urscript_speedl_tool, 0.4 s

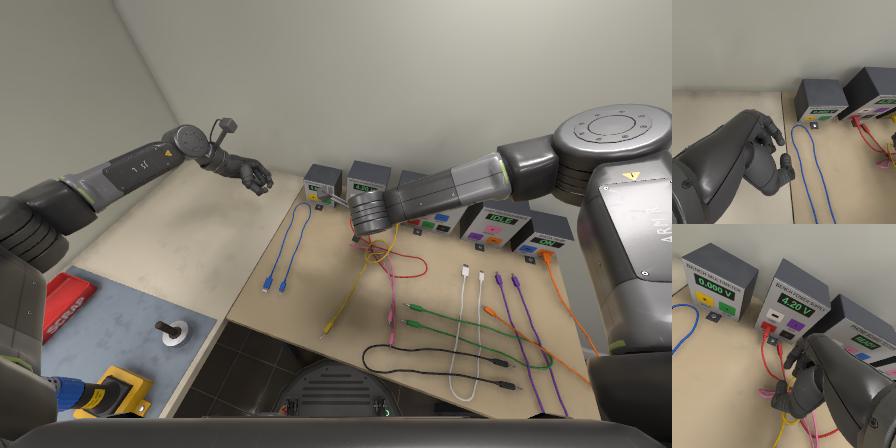R 67 521 379, -15 99 2, 47 5 88, 9, tips 17 29 106, 18 62 107, 7 43 74, -10 40 66, -21 39 60. L -185 471 479, 57 74 -35, -13 -34 -93, 5, tips 17 -33 106, 18 -61 107, 6 -43 74, -10 -40 66, -22 -39 59. Base. Head 0 50. Camera 1383, 0 79 61, 100 0 0

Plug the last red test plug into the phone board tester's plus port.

speedl(in_tool([-0.011, 0.038, 0.006, -0.14, 0.06, 1.01]), a=5) # right
rq_move(255) # right
set_thumb([0.003, 0.037, -0.017]) # right
set_index([0.007, -0.033, -0.016]) # right
set_middle([0.000, 0.001, -0.008]) # right
set_ring([0.000, 0.001, -0.009]) # right
set_little([0.003, 0.000, -0.006]) # right
speedl(in_tool([0.000, 0.000, 0.000, 0.00, 0.00, 0.00]), a=5) # left
rq_move(242) # left
set_thumb([0.000, 0.000, 0.000]) # left
set_index([0.000, 0.000, 0.000]) # left
set_middle([0.000, 0.000, 0.000]) # left
set_ring([0.000, 0.000, 0.000]) # left
set_little([0.000, 0.000, 0.000]) # left
set_base([0.000, 0.000, 0.000])
set_head([0.00, 0.00])
